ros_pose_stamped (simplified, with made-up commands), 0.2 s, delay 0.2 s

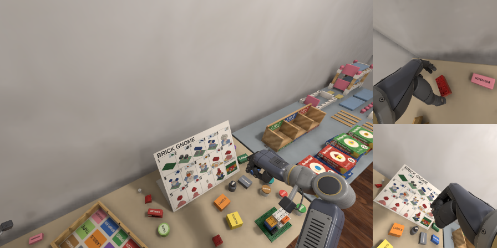R 443 -279 335, 39 19 -90, 81 39 43, 0, tips 22 44 80, 18 48 125, 6 44 74, -10 40 66, -22 39 60. L 383 636 54, 0 0 -100, -36 -93 0, 81, tips 15 1 124, 24 -95 125, 6 -95 125, -10 -40 66, -21 -39 60. Base. Camera 116 -12 852, 75 -12 -65, -15 -99 0
right_pose: {position: {x: 0.4427, y: -0.2787, z: 0.3346}, orientation: {x: 0.519, y: 0.825, z: 0.188, w: 0.120}}
right_gripper: {position: 0.0000}
right_thumb: {thumb_x: 0.0215, thumb_y: 0.0442, thumb_z: 0.0804}
right_index: {index_x: 0.0176, index_y: 0.0476, index_z: 0.1245}
right_middle: {middle_x: 0.0061, middle_y: 0.0438, middle_z: 0.0743}
right_ring: {ring_x: -0.0098, ring_y: 0.0400, ring_z: 0.0665}
right_little: {little_x: -0.0224, little_y: 0.0387, little_z: 0.0600}
left_pose: {position: {x: 0.3830, y: 0.6362, z: 0.0541}, orientation: {x: 0.983, y: -0.185, z: -0.001, w: 0.001}}
left_gripper: {position: 0.0812}
left_thumb: {thumb_x: 0.0151, thumb_y: 0.0012, thumb_z: 0.1242}
left_index: {index_x: 0.0235, index_y: -0.0948, index_z: 0.1253}
left_middle: {middle_x: 0.0059, middle_y: -0.0952, middle_z: 0.1250}
left_ring: {ring_x: -0.0102, ring_y: -0.0399, ring_z: 0.0662}
left_little: {little_x: -0.0213, little_y: -0.0391, little_z: 0.0598}
base: {forward: 0.0000, left: 0.0000, turn_left: 0.000}

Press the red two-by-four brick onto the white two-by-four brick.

right_pose: {position: {x: 0.4427, y: -0.2786, z: 0.3347}, orientation: {x: 0.519, y: 0.825, z: 0.188, w: 0.120}}
right_thumb: {thumb_x: 0.0215, thumb_y: 0.0443, thumb_z: 0.0805}
right_index: {index_x: 0.0174, index_y: 0.0474, index_z: 0.1250}
right_middle: {middle_x: 0.0057, middle_y: 0.0433, middle_z: 0.0742}
right_ring: {ring_x: -0.0098, ring_y: 0.0400, ring_z: 0.0664}
right_little: {little_x: -0.0222, little_y: 0.0391, little_z: 0.0602}
left_pose: {position: {x: 0.3817, y: 0.6330, z: 0.0290}, orientation: {x: 0.983, y: -0.185, z: -0.001, w: 0.001}}
left_gripper: {position: 0.0808}
left_thumb: {thumb_x: 0.0145, thumb_y: 0.0009, thumb_z: 0.1241}
left_middle: {middle_x: 0.0059, middle_y: -0.0950, middle_z: 0.1250}
left_ring: {ring_x: -0.0099, ring_y: -0.0407, ring_z: 0.0668}
left_little: {little_x: -0.0215, little_y: -0.0393, little_z: 0.0598}
base: {forward: 0.0000, left: -0.0001, turn_left: 0.000}
